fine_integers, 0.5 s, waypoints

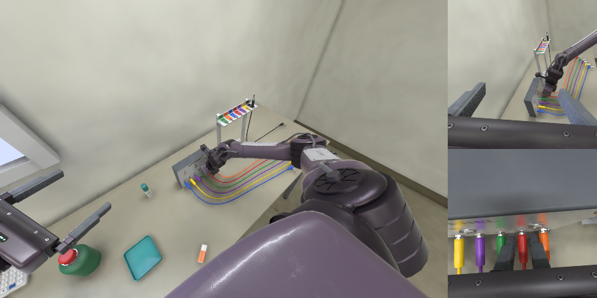R 572 -302 42, 45 3 -89, 7 -100 0, 21. L 424 74 469, 48 -84 -24, -85 -38 -35, 110. Camera 117 -50 778, 52 -42 -74, -63 -78 0
57215,-30163,4230,-30416,-1062,-7202,2115,42447,7403,46890,16645,-14396,16170,11000

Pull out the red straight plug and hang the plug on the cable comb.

57261,-30144,4211,-30437,-1069,-7260,15,42482,7395,46887,16636,-14396,16184,11000
